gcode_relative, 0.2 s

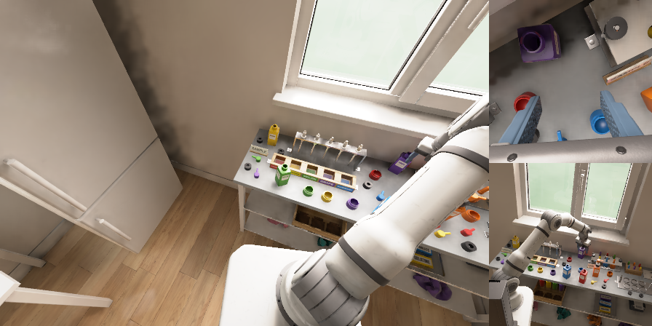R 545 -475 141, 14 -10 -98, -60 -80 0, 66. Base. Camera -2 159 750, 61 7 -79, 12 -99 0

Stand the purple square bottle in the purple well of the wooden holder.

G91 G1 X11.4 Y6.3 Z-26.2 A-2.9 B-3.8 C0.8 S66.0
